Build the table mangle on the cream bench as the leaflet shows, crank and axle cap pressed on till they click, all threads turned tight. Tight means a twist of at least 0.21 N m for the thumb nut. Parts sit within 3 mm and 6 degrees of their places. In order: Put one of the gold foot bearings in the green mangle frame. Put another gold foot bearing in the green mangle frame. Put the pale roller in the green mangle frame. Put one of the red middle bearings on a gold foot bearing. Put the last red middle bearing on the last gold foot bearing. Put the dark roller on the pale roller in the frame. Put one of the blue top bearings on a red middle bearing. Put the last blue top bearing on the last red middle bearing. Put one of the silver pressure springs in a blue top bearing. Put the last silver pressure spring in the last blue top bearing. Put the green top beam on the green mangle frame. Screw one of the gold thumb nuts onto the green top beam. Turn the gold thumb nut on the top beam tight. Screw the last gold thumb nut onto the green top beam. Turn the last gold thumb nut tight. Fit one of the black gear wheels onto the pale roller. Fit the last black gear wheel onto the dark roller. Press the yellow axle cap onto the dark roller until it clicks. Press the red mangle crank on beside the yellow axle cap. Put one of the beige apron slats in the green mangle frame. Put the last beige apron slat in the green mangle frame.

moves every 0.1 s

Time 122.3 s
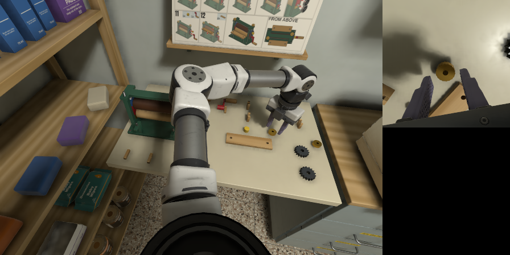C549 R584640368499600498563500423040e501566338 E510550

R500500500501500499500
hold
hold
R500507501
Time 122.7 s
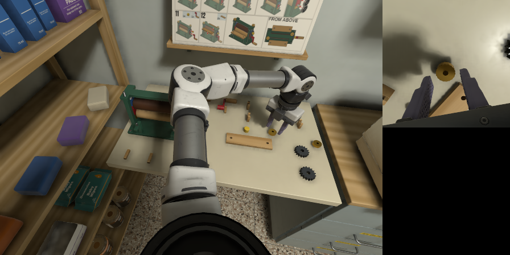C549 R584640368499600499563500423040e500566338 E510550

R500515500
R500519500
R500515500
R500508500
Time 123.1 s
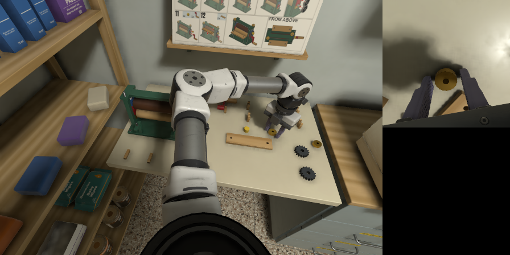C549 R584646368499600499563500423040e501569338 E510550

hold
hold
R500500500500500500460
hold
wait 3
